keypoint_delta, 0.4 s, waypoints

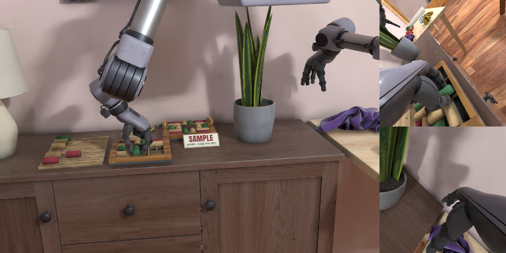R 433 314 1485, -1 100 0, -28 0 96, 96, tips 15 -12 123, 26 105 124, 5 106 125, -16 106 122, -40 102 103. L -186 460 1272, -12 99 11, -99 -10 -10, 17, tips 16 -31 124, 22 -63 125, 5 -62 125, -12 -43 56, -28 -40 51. Base. Camera 499, -1 29 96, 100 3 0

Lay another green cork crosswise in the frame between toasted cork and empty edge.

R501500500499499500499500500 L500501501504502489495502487t500501500i500499500m500499500r500500500l500500500 B500500500
